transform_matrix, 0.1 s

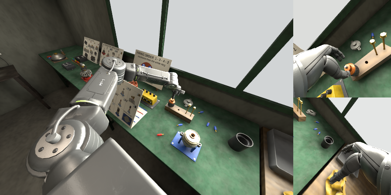R 453 -360 272, 0 0 -100, 99 17 0, 81, tips 13 -9 104, 20 88 104, 6 89 106, -8 34 55, -18 33 50. L 630 216 180, -1 0 -100, -100 1 1, 41, tips 12 -13 104, 20 -66 105, 5 -66 105, -9 -34 56, -18 -33 50. Base. Camera 116 51 661, 55 45 -70, 64 -77 0
right matrix: -0.167 0.986 0.002 0.453 0.986 0.167 0.001 -0.360 0.000 0.002 -1.000 0.272; gripper: 0.081; thumb: 0.013 -0.009 0.104; index: 0.020 0.088 0.104; middle: 0.006 0.089 0.106; ring: -0.008 0.034 0.055; little: -0.018 0.033 0.050
left matrix: -0.009 -1.000 -0.008 0.630 -1.000 0.009 -0.003 0.216 0.003 0.008 -1.000 0.180; gripper: 0.041; thumb: 0.012 -0.013 0.104; index: 0.020 -0.066 0.105; middle: 0.005 -0.066 0.105; ring: -0.009 -0.034 0.056; little: -0.018 -0.033 0.050
base: 0.000 0.000 0.000

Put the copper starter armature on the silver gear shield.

right matrix: -0.167 0.986 0.001 0.453 0.986 0.167 0.000 -0.360 0.000 0.001 -1.000 0.272
left matrix: 0.006 -1.000 -0.003 0.647 -1.000 -0.006 0.002 0.235 -0.002 0.003 -1.000 0.180; thumb: 0.013 -0.013 0.104; ring: -0.009 -0.033 0.055; little: -0.017 -0.033 0.050
